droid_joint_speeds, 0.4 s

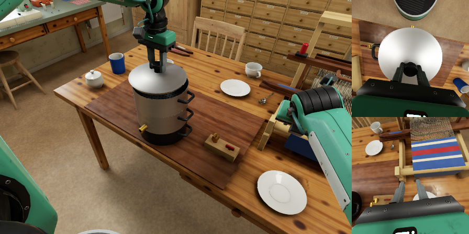R joints 66 56 -68 99 -123 60 34, 721 -329 220, 61 12 -78, 18 -98 -1, 32. L joints 106 28 -104 95 -76 84 -110, 601 102 296, -1 1 -100, -11 99 1, 33. Torso joints 644. Base. Camera 161 -357 661, 55 48 -68, 65 -76 0

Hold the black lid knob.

[0.00, 0.00, 0.00, 0.00, 0.00, 0.00, 0.00, 0.71, -0.04, -0.04, -0.01, -0.02, -0.03, -0.03, 0.03, 1.00, 0.000, 0.000, 0.000, 0.000]
